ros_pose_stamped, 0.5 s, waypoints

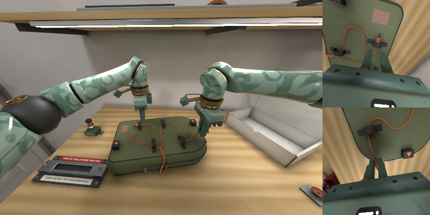R 526 -160 952, 0 0 -100, 99 14 0, 11. L 613 84 956, 0 0 -100, 99 14 0, 24. Base. Head 0 32. Camera 219 0 1255, 85 0 -53, 0 -100 0
right_pose: {position: {x: 0.5260, y: -0.1599, z: 0.9519}, orientation: {x: -0.656, y: -0.755, z: 0.001, w: 0.001}}
right_gripper: {position: 0.0107}
left_pose: {position: {x: 0.6132, y: 0.0841, z: 0.9560}, orientation: {x: -0.655, y: -0.756, z: 0.000, w: 0.000}}
left_gripper: {position: 0.0239}
base: {forward: 0.0000, left: 0.0000, turn_left: 0.000}
head: {pan: 0.001, tilt: 0.558}

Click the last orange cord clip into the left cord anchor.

right_pose: {position: {x: 0.5261, y: -0.1599, z: 0.9518}, orientation: {x: -0.656, y: -0.755, z: 0.001, w: 0.002}}
right_gripper: {position: 0.0000}
left_pose: {position: {x: 0.6119, y: 0.0901, z: 0.9603}, orientation: {x: -0.655, y: -0.755, z: -0.001, w: 0.001}}
